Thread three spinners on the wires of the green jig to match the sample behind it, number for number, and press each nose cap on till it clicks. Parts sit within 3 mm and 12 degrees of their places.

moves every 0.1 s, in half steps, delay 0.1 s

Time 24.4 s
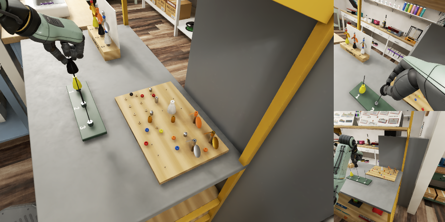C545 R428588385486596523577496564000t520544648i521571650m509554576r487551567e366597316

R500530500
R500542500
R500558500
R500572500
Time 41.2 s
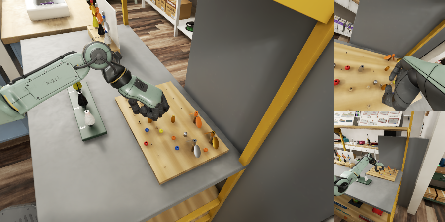C545 R489630369506600499599494484009t522536628i524577630m508552589r487548579e384589325

hold
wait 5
R499508498
R501518497
R501526497
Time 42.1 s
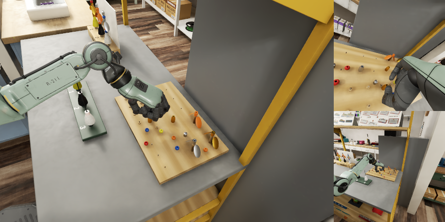C545 R489631369506600499599494484010t522536628i523577631m508552589r487548580e383590325

R500528500
R500524500
R500518500t500501500i500498500
R500510500t500505500i501495500
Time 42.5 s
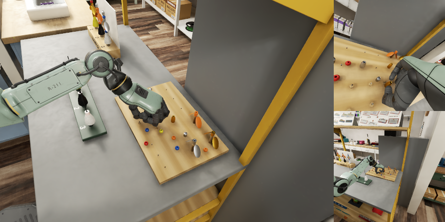C545 R490637369506600499599494484010t522536628i523577631m508552589r487548580e383590325

R498506501
Rt500503500i501495500
R500500500i501495500
Rt500501500i500495500
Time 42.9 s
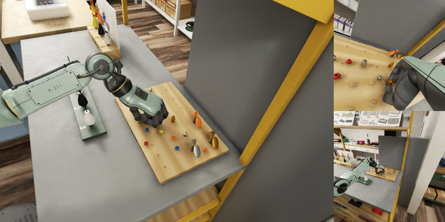C545 R490638369506600499599494484002t522540629i525571631m508552589r487548580e383590325

Rt500498500i500499499
Rt500502499i500498498m500500499r500500499
Rt501505497i501495497m500500496r500500496
R500498500t501508496i501493496
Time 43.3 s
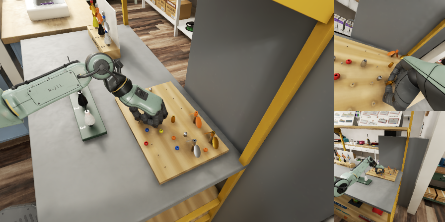C545 R490638369506600499599494484002t522540628i525569630m508553588r487548578e383590325

R500490500m500500496r500500496
R500478500t501508497i502492497m500500496r500500497
R498458501m500500496r500500497
R496440501i501492497m500500496r500501497
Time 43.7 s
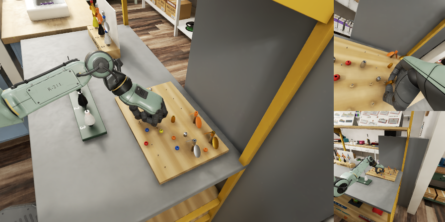C545 R489632369506600499599494484001t523541628i525568630m508553582r487548573e383590325

R487420507500496500500m500500496r500501497
R475410513500490500500
R457412523500484500500m500500497r500501497
R442422533501480502500
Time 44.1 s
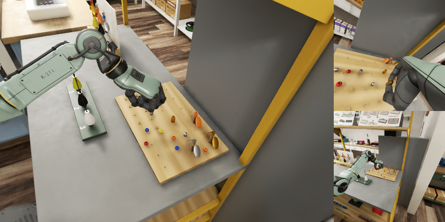C545 R484614372507600500599493491001t523541628i524568631m508553578r487550570e382590326

R429432540499476503500m500501498r500501498
R420444543499474503500
R416454544499472503500m500501499r500501499
R415458547501470502500
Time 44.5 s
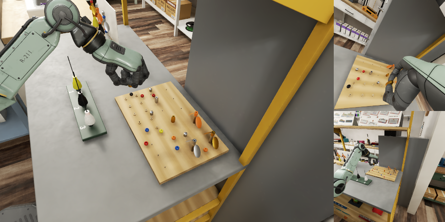C545 R467601381507600500599493510001t523541628i524568631m508554576r487551568e377592327

R413462547501470502500
R411466548499470503500
R410470551499468503500
R410474551501468502500
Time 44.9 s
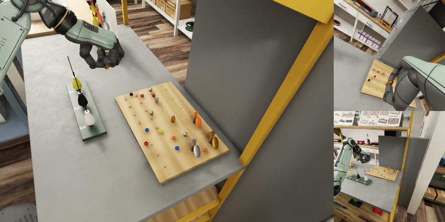C545 R450594390507600501595493529001t523541628i524568631m508554576r487551568e371593328

R407478549501468502500
R409482549501468502500
R411492548499470503500
R417504546499472503500
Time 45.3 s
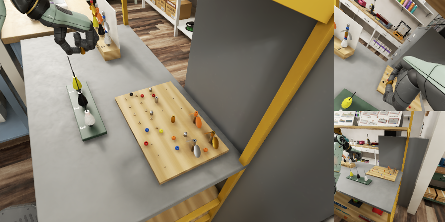C545 R428589401506600503584493553001t523541628i524568631m508554576r487551568e365594330

R434522536501478502500
R455536524501484502500
R477534512501490502500
R492526503
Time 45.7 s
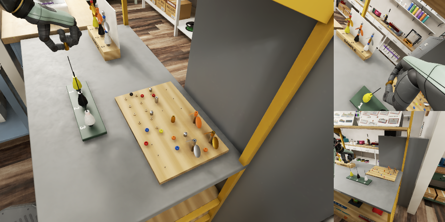C545 R417595407505600503577494564001t523541628i524568631m508554576r487551568e360596327

R498514501
hold
hold
hold
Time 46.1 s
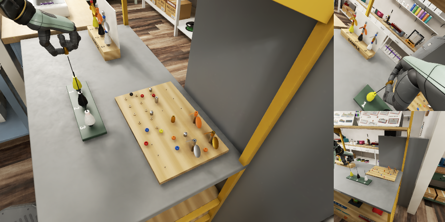C545 R417597407505600504577494564001t523541628i524568631m508554576r487551568e360596326

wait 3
R502504499
R502508499499500498500
R500510500
R500512500
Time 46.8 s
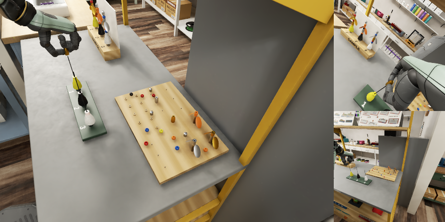C545 R417598407506600503577494564001t523541628i524568631m508554576r487551568e359596325

R500518500
R500524500
R499540498
R499556498
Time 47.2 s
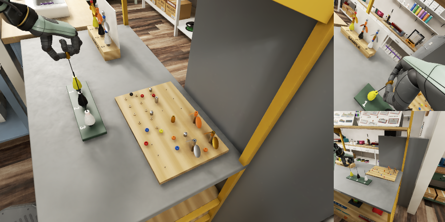C545 R417604407506600503577494564001t523541628i524568631m508554576r487551568e357597322

R500566500
R500566500t500506498i501494497
R500552500t500502499i500498499
R500536500t500499500i500501500
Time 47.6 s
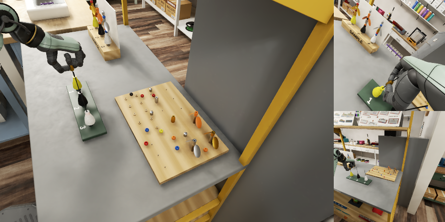C545 R417617407505600503577494564001t522541628i524568631m508554576r487551568e354599316

R500520500
R499508498t500499500i500501500
R500502500t500499500
Rt500497500i499503500
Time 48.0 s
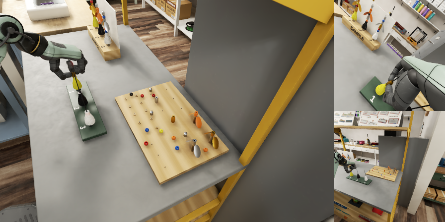C545 R417621407506600503577494564004t522539628i524570631m508554576r487551568e353599315

R500500500t500493500i499508499m500499504r500499503
Rt500495500i499507499m500500507r500498507
Rt500498501m500500507r500497508
R500498500t500502500i500500501m500499510r500498509
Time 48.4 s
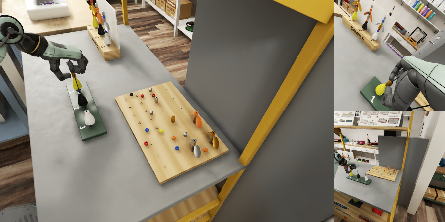C545 R417621407506600503577493564013t522534628i523577630m508554582r487549574e353599315

R500488500t500501500i500499500
R500472500t501504499i501495499m500499502r500501501
R500450500t500501500i500499500m500500501r500500501
R500428500i500501500r500500501
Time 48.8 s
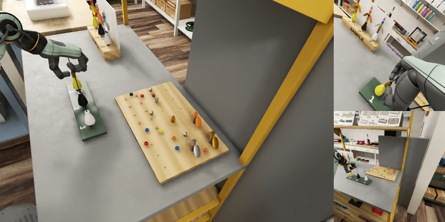C545 R417617407506600503577493564008t523536628i524575630m508552588r487549578e354599317

R502410499
R509404495
R531416481498498501500
R555436464498496501500
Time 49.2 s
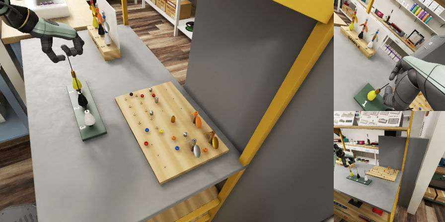C545 R419597406506600504577493564009t522536628i524577630m508552589r487548580e361596325

R573470449499494503500
R584502443499492503500
R585524441498494501500
R582530444498494501500
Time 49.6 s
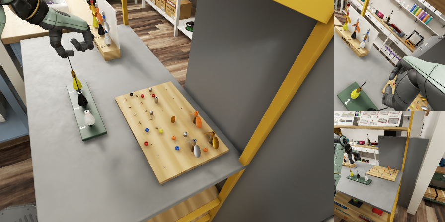C545 R435593395504600503573495568009t522536628i524577630m508552589r487548580e369595324

R578538445498494501500
R581540446500494500500
R579542447500494500500
R578544445500494500500
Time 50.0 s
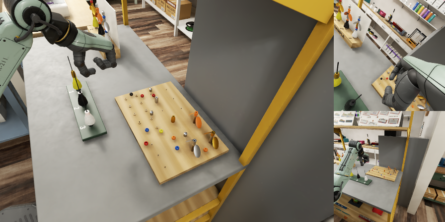C545 R453601383503600503570496572009t522536628i524577630m508552589r487548580e375594319

R576548446500496500500
R576548446498496501500
R575548448497494499500
R576550450499494498500
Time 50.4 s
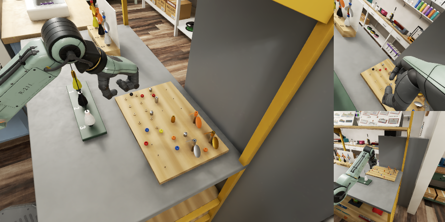C545 R470612371502600502567498575009t522536628i524577630m508552589r487548580e382592315

R572552451500496500500
R563554455500496500500
R548552466499496498500
R531548479
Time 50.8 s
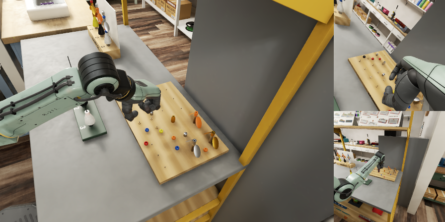C545 R486625360501600502563498578009t522536628i524577630m508552589r487548580e390589312

R516536490
R504526499
R499514503
hold
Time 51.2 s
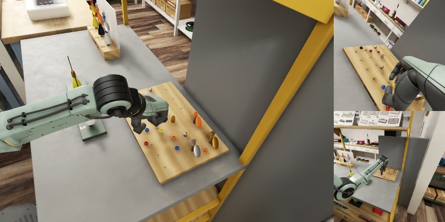C545 R488631359501600502563498578009t522536628i524577630m508552589r487548580e390589312

hold
hold
hold
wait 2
R499508498
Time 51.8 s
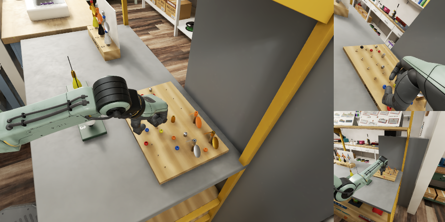C545 R488631359502600502563498578009t522536628i524577630m508552589r487548580e390589312

R499518498
R500526500
R500528500
R498526501
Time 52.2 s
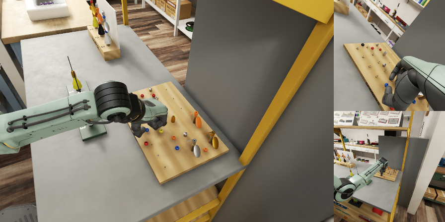C545 R488636359501600502563498578009t522536628i524577630m508552589r487548580e389589312

R498518501t500501500i500499500
R500510500t500505500i500495500
R500504500
Rt500503500i501495500
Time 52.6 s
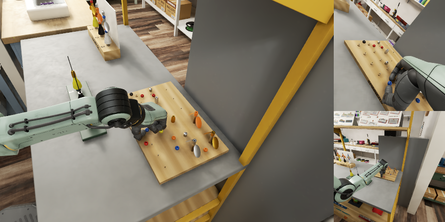C545 R488639359502600502563498578004t522540628i524573630m508552589r487548580e389590312

R500502500t500501500i501495500
hold
Rt500502500i500496500
Rt500500499i500499500
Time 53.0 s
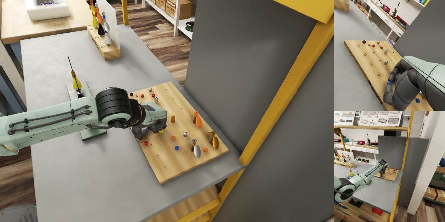C545 R488639359502600502563498578001t522541629i524569630m508552589r487548580e389590312

Rt500502499i500498499m500500498r500500498
R500500500t501504497i501496497m500500496r500500496
R500492500t501505498i501495498
R498478501t501506498i501494498m500500496r500500496
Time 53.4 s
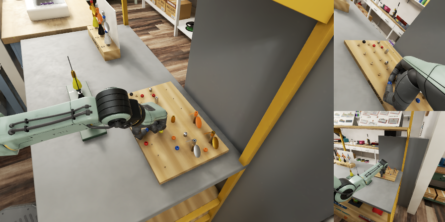C545 R488638359501600502563498578000t522541627i525568629m508552586r487548576e389590312

R496458499m500500496r500500497
R488442502t501506498m500500496r500500497
R467428503501504502500m500500496r500501497
R447422506499508503500t501507498i501494498m500500496r500501497
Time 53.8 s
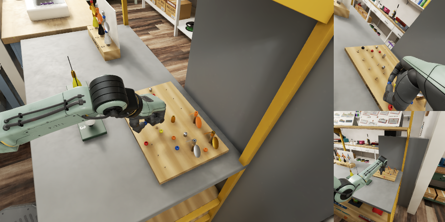C545 R485626359502600502564497577000t522542628i525568630m508552581r487549573e387590312

R434422506498510501500m500500496r500501497
R428424506500512500500
R424426507501512502500i501494497m500501498r500501497
R422428508499510503500
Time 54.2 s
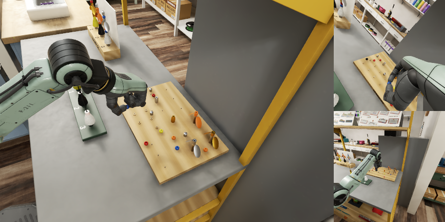C545 R467607361503600502571497570000t522542629i525568631m508553577r487550569e378594312

R420430507499510503500
R418434508499512503500m500501499r500502499
R416444508499512504500
R419458509499512504500
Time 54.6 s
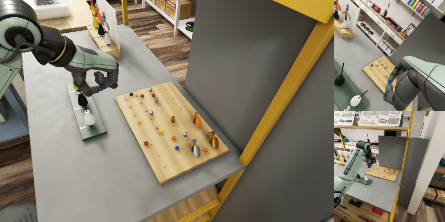C545 R449594362502600502577497563000t522542629i525568631m508554576r487552567e371596313

R435492508499510503500
R455522505499506503500
R477532502
R494524500
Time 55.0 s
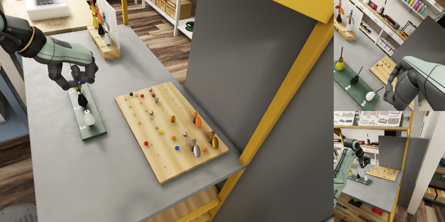C545 R441597363502600501580498560000t522542629i525568631m508554576r487552567e363598311

R498514501
hold
hold
hold
hold
